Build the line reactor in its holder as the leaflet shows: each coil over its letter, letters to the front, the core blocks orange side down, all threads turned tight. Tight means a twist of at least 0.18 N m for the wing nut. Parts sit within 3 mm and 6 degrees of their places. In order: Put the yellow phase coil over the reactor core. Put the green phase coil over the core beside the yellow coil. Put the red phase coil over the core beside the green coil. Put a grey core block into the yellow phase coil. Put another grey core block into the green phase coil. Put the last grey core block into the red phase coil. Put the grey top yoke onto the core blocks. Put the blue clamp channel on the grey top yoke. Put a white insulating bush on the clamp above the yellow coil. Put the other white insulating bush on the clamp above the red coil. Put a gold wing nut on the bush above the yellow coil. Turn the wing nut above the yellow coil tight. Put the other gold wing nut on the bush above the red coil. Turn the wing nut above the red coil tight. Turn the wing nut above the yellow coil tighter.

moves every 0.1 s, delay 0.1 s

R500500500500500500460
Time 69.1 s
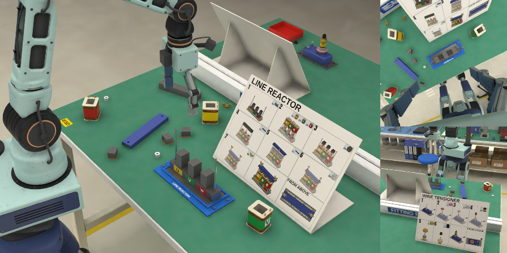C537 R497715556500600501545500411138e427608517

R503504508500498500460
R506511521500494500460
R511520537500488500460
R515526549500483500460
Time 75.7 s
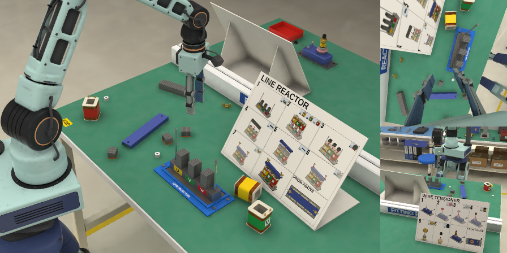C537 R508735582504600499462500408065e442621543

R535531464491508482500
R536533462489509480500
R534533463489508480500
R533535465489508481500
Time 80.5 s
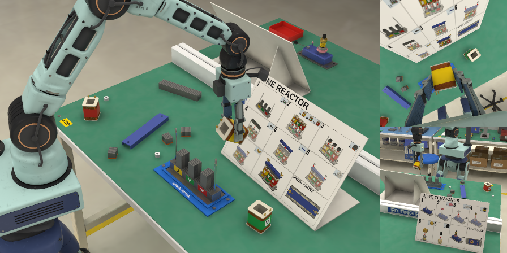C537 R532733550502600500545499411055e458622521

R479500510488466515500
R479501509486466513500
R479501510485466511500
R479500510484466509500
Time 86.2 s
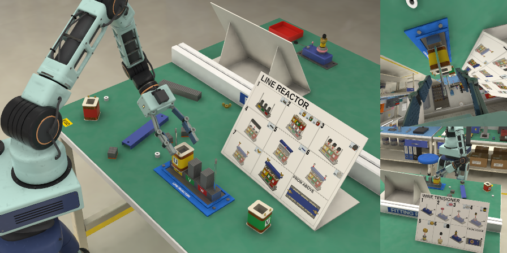C537 R499755565550558436579499562077e450641564

R535467465512523508500
R542478459518531509500
R542485458521534508500
R541487459523536505500
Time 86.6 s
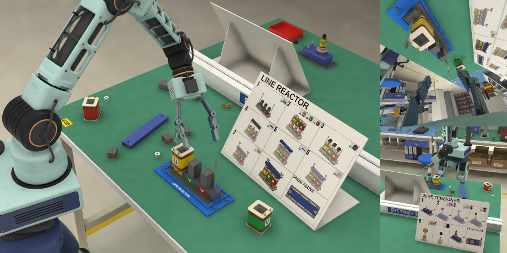C537 R513744551520576438595500530078e457632548

R539488462524536502500
R540488462524536498500
R541488461523536495500
R543489459522535492500
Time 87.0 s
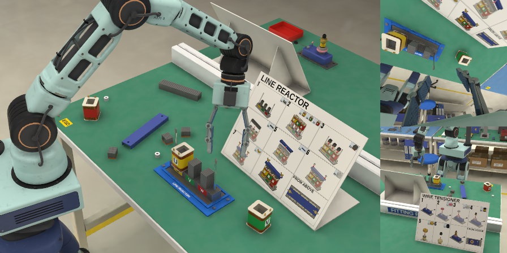C537 R531739534492594467597500475078e467630526

R544493458520533490500
R540512462516527489500
R532533470511520491500
R519546483506511495500
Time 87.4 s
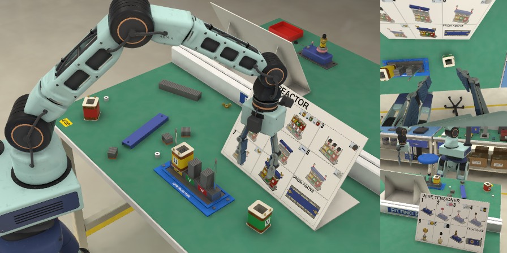C537 R549740516497600497576500435078e472631508

R508550493
R500543500
R498530502
R498516502
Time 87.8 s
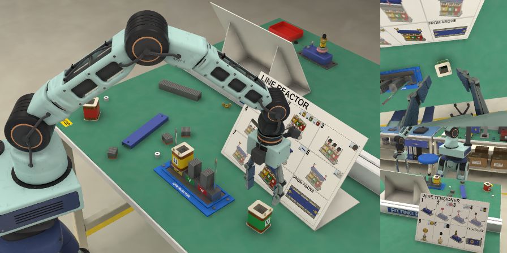C537 R553759513500600501571501430078e480639504

R499505501
hold
hold
hold
hold
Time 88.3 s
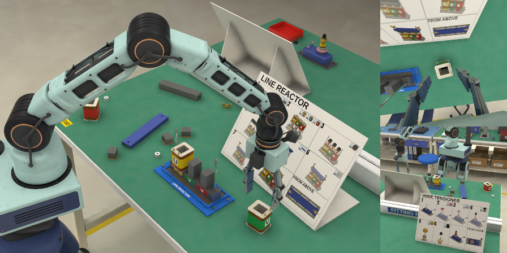C537 R552762513500600500572500430078e481641505

hold
R500511500
R500522500
R500529500
R501528500499500499500
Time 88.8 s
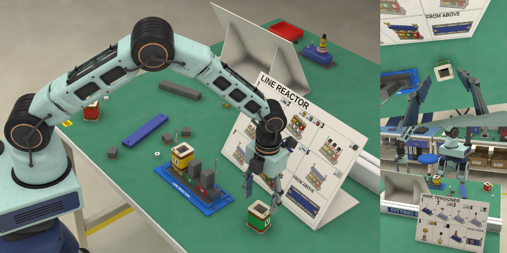C537 R552768513500600500572500430078e483643505

R500522500
R500515500
R500507499
hold
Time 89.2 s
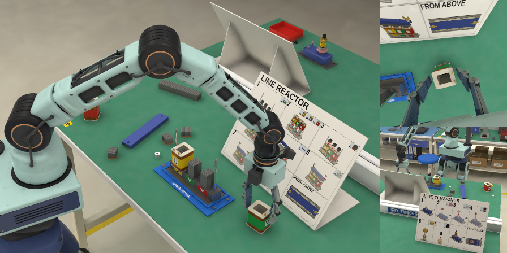C537 R553777513501600500572499430078e487649506

hold
R500500500500500500464
R500500500
hold
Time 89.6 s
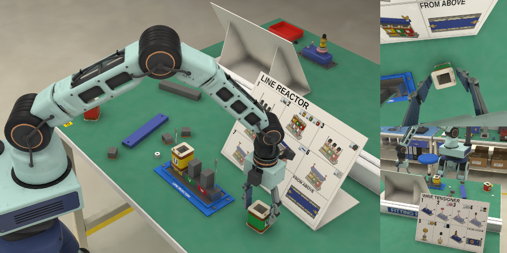C537 R553777513501600500572499430071e487649506

hold
hold
hold
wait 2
R500486500
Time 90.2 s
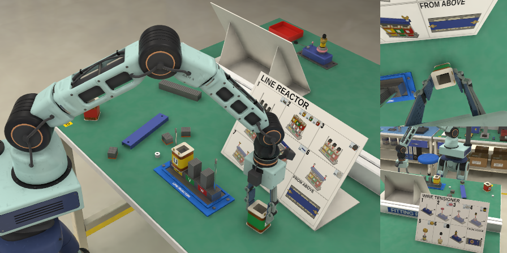C537 R553777513501600500572499430055e487649506

R500470500
R500450500
R498437501501502500500
R495431505500511500500
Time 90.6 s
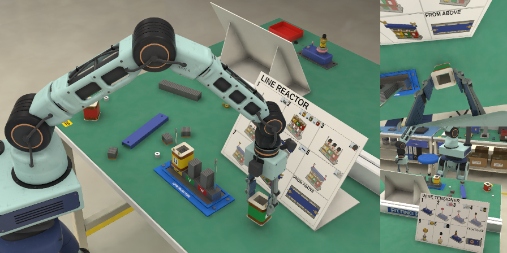C537 R552762513501600500571499430055e479639505

R489434511500521500500
R479443521500531500500
R470453529500540500500
R463468535500544501500e465476518
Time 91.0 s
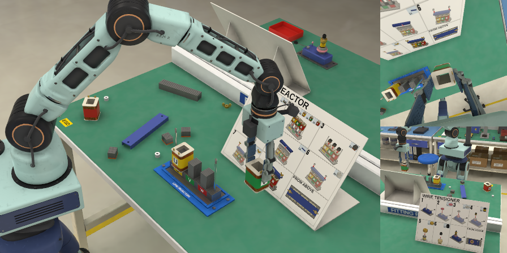C537 R547738518501600500548500412055e469628509

R460480538500545501500e467480516
R458486539500545501500
R458487540500545501500
R456489541500544501500
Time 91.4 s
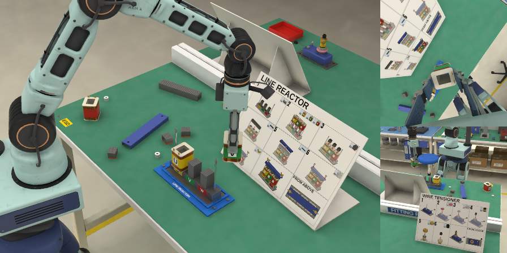C537 R530728534500600500482500402055e453618517

R455495541501542500500
R462517534501532500500
R471539526500522501500
R485548515500512501500
